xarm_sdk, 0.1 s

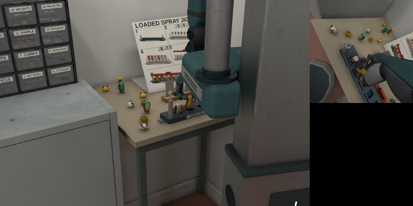R 332 100 61, -29 -33 -90, 71 55 -44, 9, tips 16 51 119, 24 75 99, 4 75 105. Base. Camera -708 412 551, 90 -15 -42, -17 -98 -2
arm.set_servo_cartesian([332.3, 99.9, 61.3, -154.0, 4.1, 130.0])
arm.set_gripper_position(79)
arm.move_thumb(16.4, 51.0, 118.5)
arm.move_index(23.5, 74.5, 99.0)
arm.move_middle(4.5, 75.2, 105.3)
base.move(0.0, 0.0, 0.0)

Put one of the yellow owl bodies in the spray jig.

arm.set_servo_cartesian([333.0, 98.7, 59.6, -154.1, 4.1, 130.1])
arm.set_gripper_position(0)
arm.move_thumb(21.5, 57.9, 115.0)
arm.move_index(23.4, 74.1, 99.0)
arm.move_middle(4.7, 73.6, 104.9)
